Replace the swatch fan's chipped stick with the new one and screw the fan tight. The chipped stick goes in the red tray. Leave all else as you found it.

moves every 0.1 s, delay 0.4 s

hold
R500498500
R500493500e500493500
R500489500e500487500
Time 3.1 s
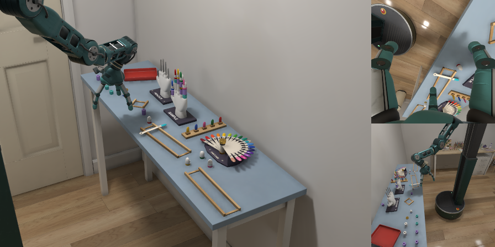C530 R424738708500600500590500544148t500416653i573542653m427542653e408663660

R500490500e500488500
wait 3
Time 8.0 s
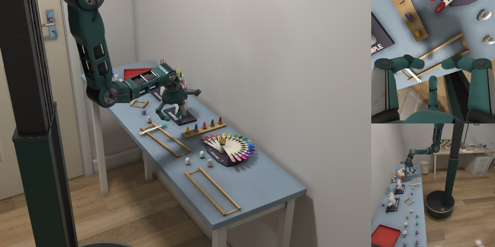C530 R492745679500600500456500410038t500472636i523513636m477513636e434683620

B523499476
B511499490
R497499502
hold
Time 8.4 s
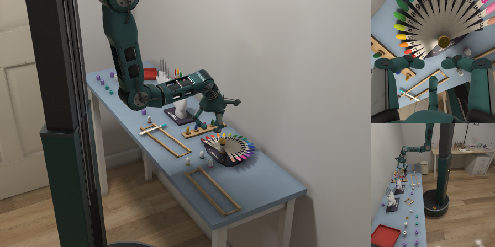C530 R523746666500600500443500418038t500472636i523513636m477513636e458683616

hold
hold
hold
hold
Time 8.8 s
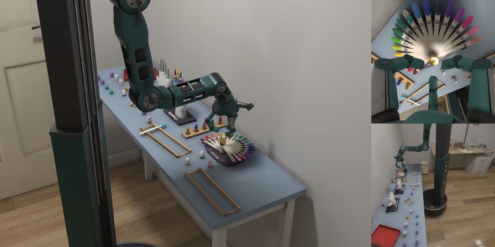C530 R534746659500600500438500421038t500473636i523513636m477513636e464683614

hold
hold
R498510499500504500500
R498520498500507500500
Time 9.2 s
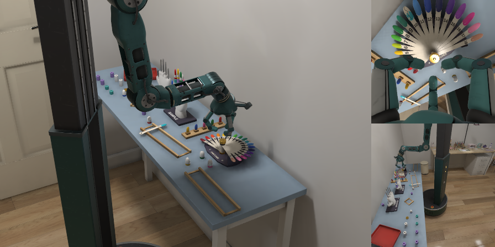C530 R533745660500600500438500421038t500473636i523513636m477513636e464683614

R499520498500505500500
R500515499
R500512500
R500511500
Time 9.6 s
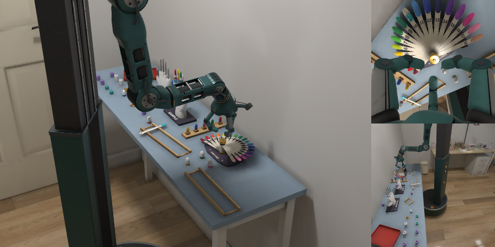C530 R533747659500600500436500423038t500473636i523513636m477513636e464683614

R500508500
R500505500
hold
hold
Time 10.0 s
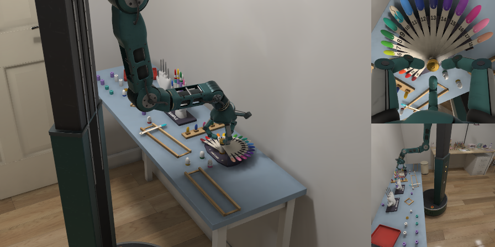C530 R533754659500600500433500426038t500473636i523513636m477513636e464683614

Rt500504500i498499500m502499500
R500500500t500506500i496498500m504498500
hold
Rt500504500i496498500m504498500
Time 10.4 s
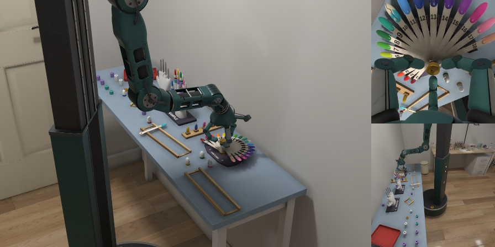C530 R532757659500600500433500426038t500473636i523513636m477513636e465683615

Rt500503500i496498500m504498500
Ri496498500m504498500
Rt500503500i496498500m504498500
Rt500503500i500500501m504498500
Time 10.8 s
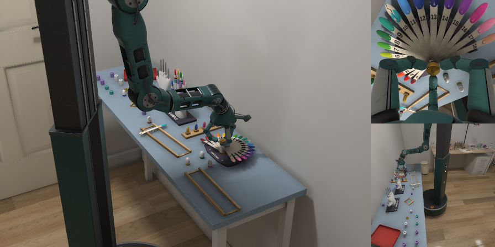C530 R532757659500600500433500426029t500478636i520512636m480512636e465683615

Rt500500499i498499499m501499499
Rt500502497i494497496m505497496
Rt500504496i492495494m507496494
Ri493496495m506496495
Rt500505498i493496496m506496497
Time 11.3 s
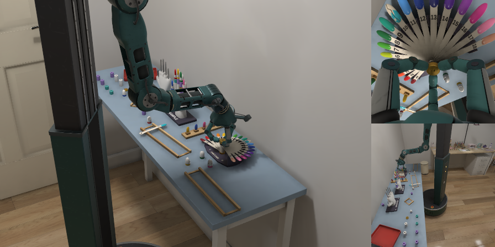C530 R533757659500600500433500426022t500481637i517510637m484509637e465682615

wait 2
Rm506496496
R500500500500498500500i492495495m507496495
R500500500500483500500t500505497i491495494m508495495
R501500500500467500500t500506497
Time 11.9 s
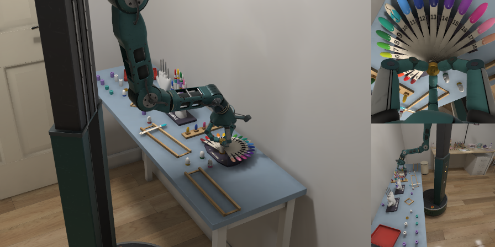C530 R532757659500600500433500426020t500481636i516509636m485509636e465683615

R501500500500457500500
R501500500500449500500i491494494
R501500501500443500500
R501500501500441500500t500507496i489493493m509495494
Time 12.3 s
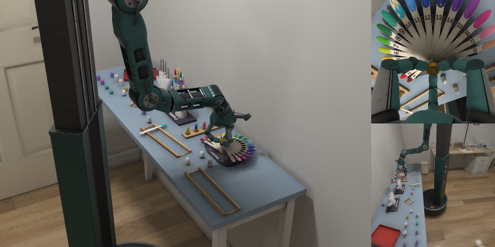C530 R532757659500600500447500415020t500481636i516509636m485509636e466682615

R501500501500440500500t500508496i488493492m511494493
R501500501500440501500t500508495i487492491m512493492
R500500501499440501500i488492491
R500500501499440500500i488492491
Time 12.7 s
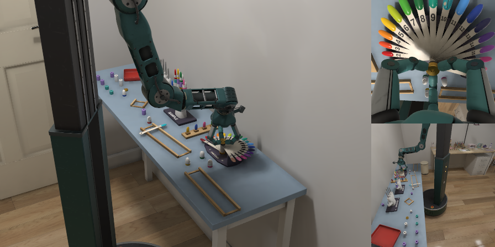C530 R533757659501600500521500402020t500481636i516509636m485509636e475681618

R500500501499441500500i488492491
R499500501499441500500
R499500501499440500500
R499500501499440500500
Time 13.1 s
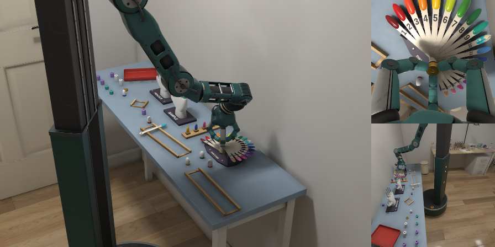C530 R533757659501600500589500455020t500481636i516509636m485509636e491674625

R499500501499440500500
R499500500499440500500
R499500500499440499500
R499500500499440499500
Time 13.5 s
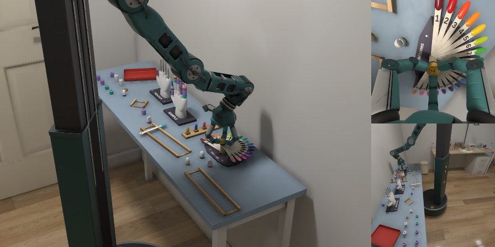C530 R533757659500600501592499540020t500481636i516509636m485509636e499667635

R499500500499440499500
R499500500500440499500
R499500499500440499500
R499500499500440498500
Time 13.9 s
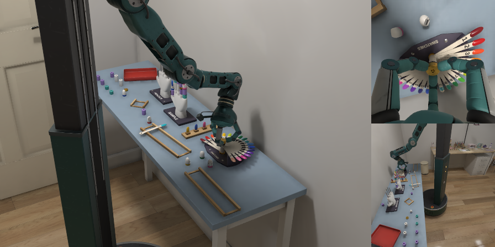C530 R533757659499600501527499596020t500481636i516509636m485509636e493669639

R499500499500440498500
R499500499500440499500
R500500499500442499500t500505497i492494494m508495495
R500500499500448498500t500501499i498499499m502499499
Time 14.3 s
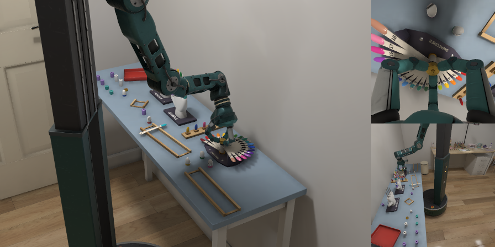C530 R533757659498600501443499582020t500481636i516509636m485509636e480677632

R500500499501454498500t500499500i501500500m499500500
R501500500501465498500t500498500i501501500m499501500
R501500500501482498500t500498500i502501500m498501500
R501500500500503499500t500498500i502501500m498501500
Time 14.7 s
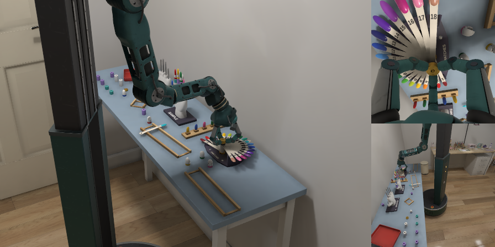C530 R532757659498600500401498510020t500481636i516509636m485509636e468682621

R500500500500525500500t500498500i502501500m498501500
R500500501500538500500t500499500
R501499501500547500500m498501500
R501499500500555500500
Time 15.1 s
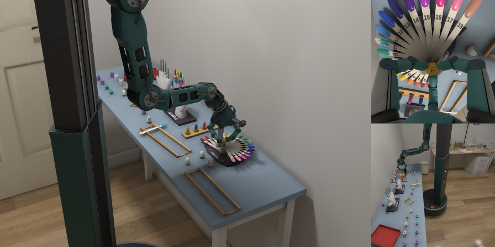C530 R532757659500600500404500471024t500479636i518510636m483510636e464682616

R501500500500559500500
R501500501500559500500
R500500501500559500500
R500500501499559500500
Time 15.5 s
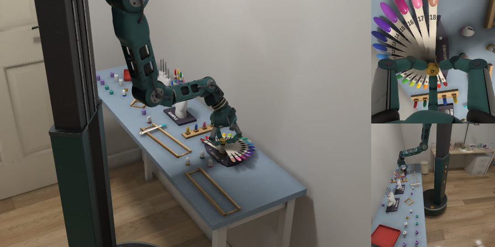C530 R532757659499600500402499520028t500477636i519511637m482511636e468682620

R500500500499559501500
R500499500500559501500
R501499499500559500500
R501499499500559500500
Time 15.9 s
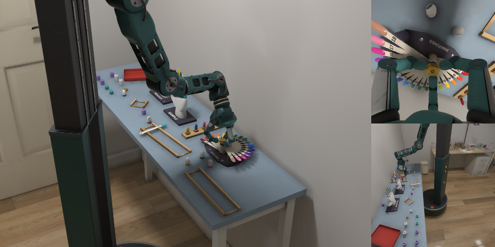C530 R533757659501600501464499593029t500477636i519511637m480511636e479677631

R500500500501559501500
R500500500501559501500
R501500499500559500500
R501500499500559500500
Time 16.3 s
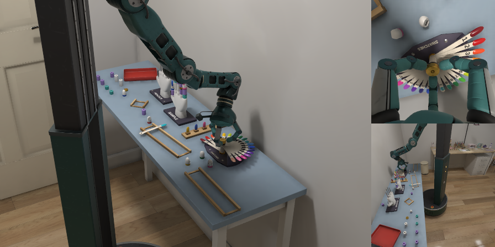C530 R533757659501600500549500587029t500477636i519511637m480511636e493670639

R500500499500559500500
R499500500501558500500
R499500500501559500500
R499500499500559500500
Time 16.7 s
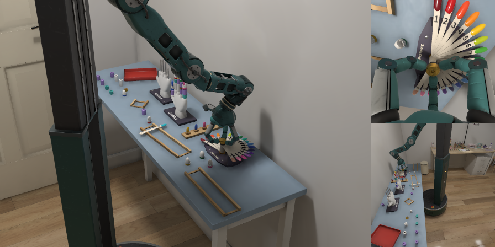C530 R533757659501600500599500517029t500477636i519511637m480511636e499667635

R499500499500559500500
R499500500500559500500
R500500500500559499500
R499500500500558499500t500501500i499499500m501500500
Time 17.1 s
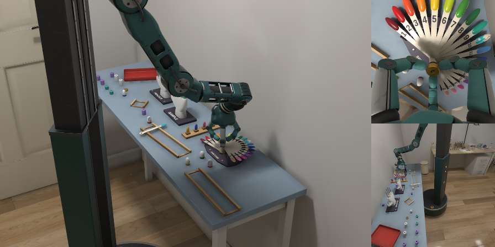C530 R533757659500600500575500434029t500477636i519511637m480511636e491674625

R499500500500553499500t500505500i496497500m504498500
R500500500500547499500
R500500500500541499500i496497500m504498500
R500501500500526499500t500498500i500500499m502499500
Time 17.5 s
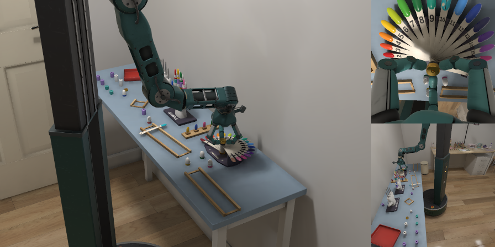C530 R533757659499600499497499400029t500477636i519511637m480511636e476680618

R500501501501510499500t500502498i495497496m504497497
R500500501500502500500t500506496i491495493m509495494
Rt500510495i487492491m513493491
hold
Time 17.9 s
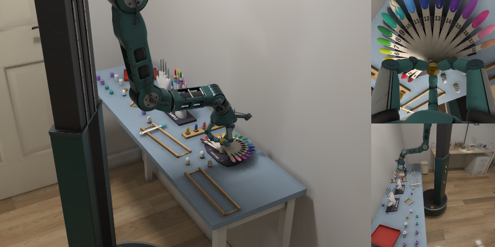C530 R533757659500600500436500423022t500481636i516510637m483510637e466682615

Rt500508495
R500500501500498500500
R500500500500484500500
R500500500500466500500
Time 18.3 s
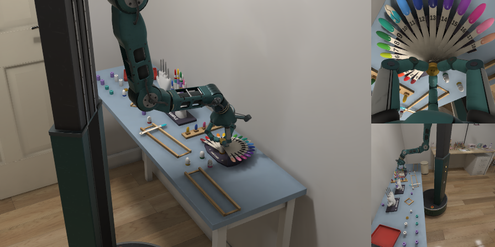C530 R533757659500600500433500426020t500481635i516509636m484509636e465682615

R500500500500456501500
R500500500500449501500
R500500501500443500500
R500500501501440500500
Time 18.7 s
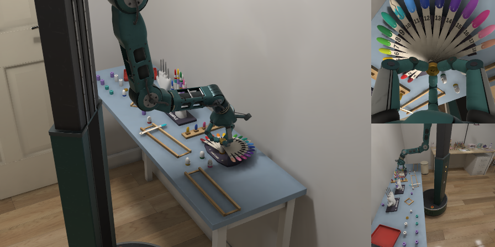C530 R533757659500600499446500416020t500481636i516509636m484509636e466682615

R500500501501441500500
R500500501500441500500
R500500501499441500500
R500500501499440501500
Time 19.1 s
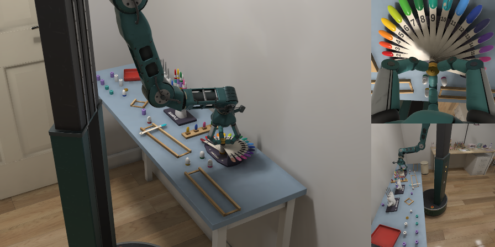C530 R533757659501600499521499402020t500482635i516509636m484509636e476681618

R499500501499440501500
R499500501499441500500
R499500500499441500500
R499500500499440500500
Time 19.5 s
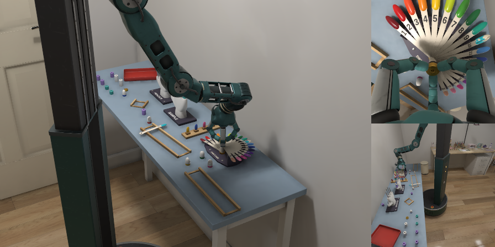C530 R533757659501600500589500455020t500481635i516509636m484509636e491675625

R499500500499440499500
R499500500499440499500
R499500500499440499500
R499500500499440499500
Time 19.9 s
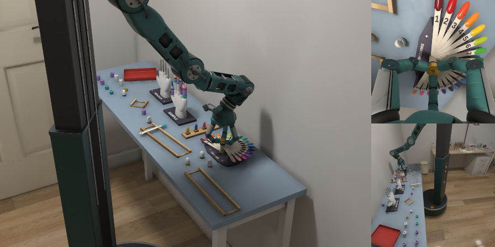C530 R533757659500600501592500540020t500481636i516509636m484509636e499667635

R499500500500440499500
R500500500500440499500
R500500499500440499500
R500500499500440498500
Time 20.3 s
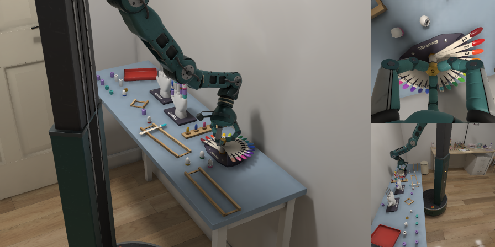C530 R533757659499600501527500596020t500481636i515509636m484509636e493669638

R500500500500440498500
R500500500500440498500
R500500500500442498500t500505497i492496495m508496495
R500500500501448498500t500501499i498499499m502499499
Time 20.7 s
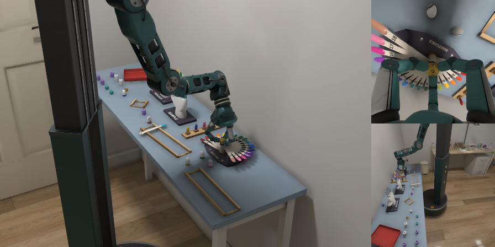C530 R533757659498600501443498582020t500481635i515509636m484509636e480677631

R500500500501454499500t500499500i501500500m499500500
R501500500501464499500t500499500i501501500m499501500
R501500500501481498500t500498500i502501500m498501500
R501500500500503499500t500498500i502501500m498501500
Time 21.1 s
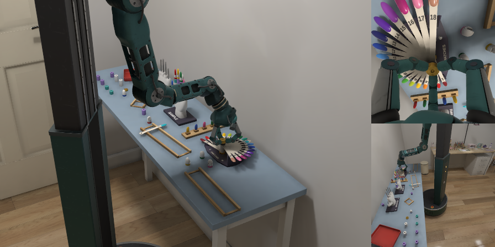C530 R532757659499600499401499510020t500481635i515509636m484509636e468682620

R500499501500525500500t500498500m498501500
R501499501500539499500
R501500501500548499500i502501500
R501500501500555500500m499501500
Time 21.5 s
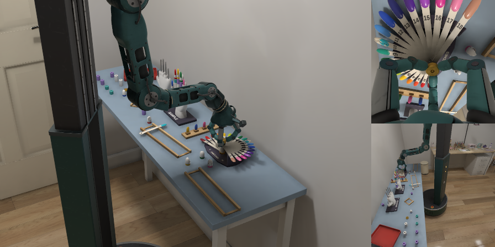C530 R532757659500600500404500471024t500479636i517510636m483510636e464682616

R501500501500558500500
R501500501500559500500t500500501
R500500500500559500500
R500499500500559500500
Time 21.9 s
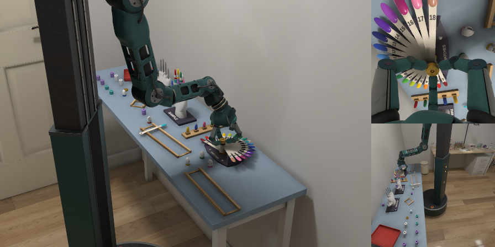C530 R532757659500600500405500531028t500477636i519511636m481511636e468682620

R500499500500559501500
R501500500500559501500
R501500500500559501500
R501499500500559501500
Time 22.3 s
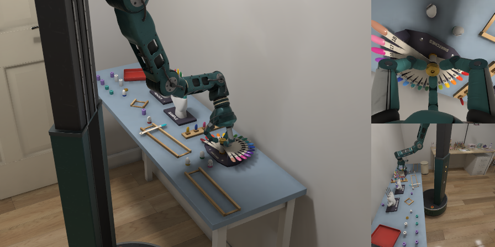C530 R533757659501600501464500593029t500477637i520511636m480511636e479677631

R500499499500559501500
R500500499500559500500
R501500499500559500500
R500500499500559500500
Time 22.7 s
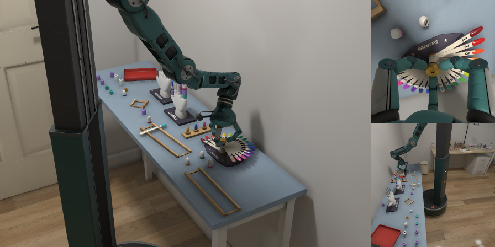C530 R533757659501600500549499587029t500477637i520511636m480511636e493670638

R500500500501559500500
R499500500501559500500
R500500500501559500500
R500500499500559500500
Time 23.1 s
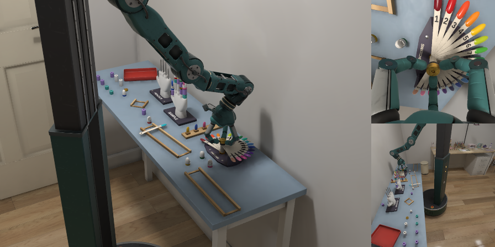C530 R533756659500600499599500517029t500477637i520511636m480511636e499667635

R499500499500559500500
R499500500500558500500
R499500500500559499500
R499500500500559499500t500501500i499500500m501500500
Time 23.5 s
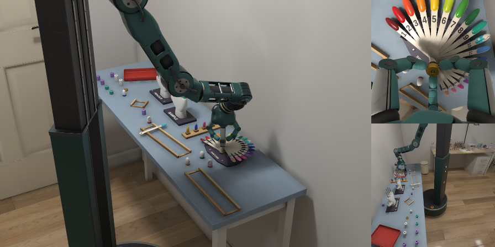C530 R533757659500600500575500434029t500477637i520511636m480511636e491674625

R499500500500554499500t500505500i496498500m504498500
R500500500500546499500
R500501500500541499500t500505500i496498500m504498500
R500501500500526499500t500499500i499500500m502499500
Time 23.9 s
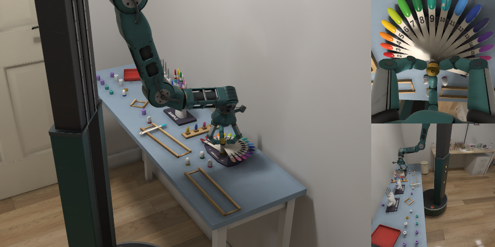C530 R533756659499600499496499400029t500477637i520511636m480511636e476680618

R500500500501510499500t500502497i496498497m505497497
R500500500500502500500t500506495i491495493m509495493
Rt500510494i487493491m513493491
hold
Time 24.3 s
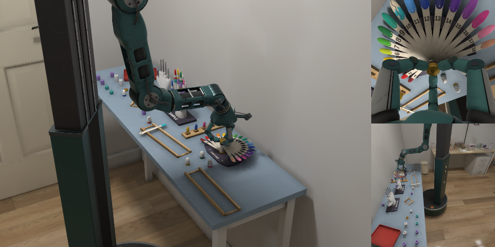C530 R533756659500600500436500423022t500481637i517510637m483510637e466682615

hold
R500500500500482500500
R500500500500463500500t500507496i491495494m510494493
R500500500500454500500t500506496i492495495m508495494
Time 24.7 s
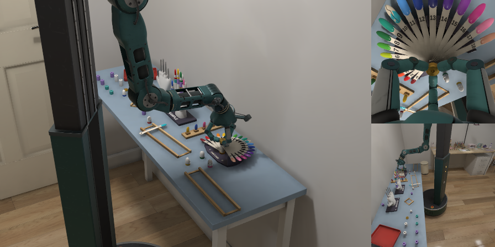C530 R533757659500600500433500426020t500481636i516509635m484509636e465683615

R500500500500448501500t500507496i491494494m509494493
R500500501500443501500t500508495i489494493m511493492
R500500501501441500500
R500500501501440500500m511493492
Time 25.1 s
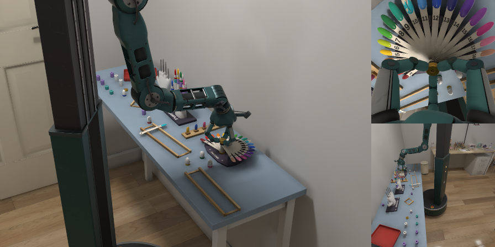C530 R533757659500600499462499407020t500481636i516509636m484509636e467682615

R500500501500441500500m511493492
R500500501499441500500
R500500501499440500500
R499500501499440500500
